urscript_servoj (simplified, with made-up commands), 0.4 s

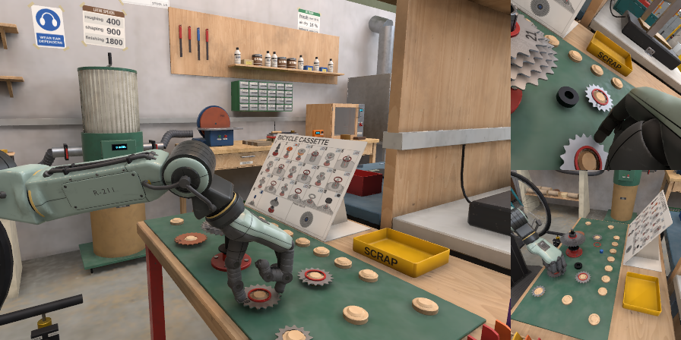R joints 19 8 92 16 -67 -26, 616 -107 27, 0 0 -100, 99 10 0, 36, tips 19 18 148, 20 94 150, 8 52 90, -13 49 80. Torso joints 780. Base. Camera 456 -625 340, 27 95 -18, 96 -28 0
servoj([0.3237, 0.1466, 1.6068, 0.2747, -1.1670, -0.4595])
rq_move(174)
set_thumb([0.019, 0.018, 0.148])
set_index([0.020, 0.094, 0.150])
set_middle([0.008, 0.052, 0.090])
set_ring([-0.013, 0.049, 0.080])
set_torso([0.780])
set_base([0.000, 0.000, 0.0000])

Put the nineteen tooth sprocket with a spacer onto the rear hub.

servoj([0.3228, 0.1474, 1.5969, 0.2742, -1.1609, -0.4609])
rq_move(217)
set_thumb([0.020, 0.023, 0.149])
set_index([0.020, 0.089, 0.150])
